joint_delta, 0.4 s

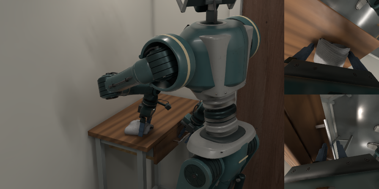R joints 50 52 -122 107 -11 -47 16, 323 -239 718, 50 10 -86, -84 -18 -51, 30. L joints 64 1 -103 80 54 -79 114, 405 -48 817, 18 10 -98, -45 89 1, 110. Torso joints 480. Base. Camera -692 1090 1590, 65 -67 -36, -72 -69 -3

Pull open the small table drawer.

R501500499498498505498470 L500501499501500501500460 B500500500
